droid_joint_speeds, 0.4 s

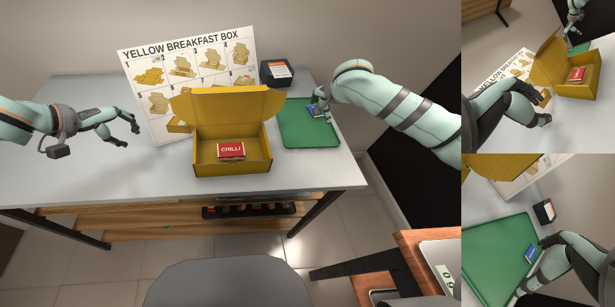R joints 51 62 -42 99 67 -88 57, 568 -327 973, 3 -31 -95, 99 13 -1, 81, tips 12 -9 103, 18 88 105, 3 88 105. L joints 130 85 -146 126 37 -1 78, 438 217 1038, 6 -28 -96, -81 55 -22, 28, tips 13 -19 105, 18 -60 105, 3 -60 105. Torso joints 284. Base. Camera 113 -5 1402, 58 -4 -81, -7 -100 1

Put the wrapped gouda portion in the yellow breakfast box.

[0.25, -0.40, -0.05, -1.18, -0.19, 0.66, -0.91, 0.00, 0.000, 0.000, 0.000, 0.000, 0.000, 0.000, 0.000, 0.000, 0.000, 0.00, 0.00, 0.00, 0.00, 0.00, 0.00, 0.00, 0.66, 0.000, 0.000, 0.000, 0.000, 0.000, 0.000, 0.000, 0.000, 0.000, 0.000, 0.000, 0.000, 0.000]
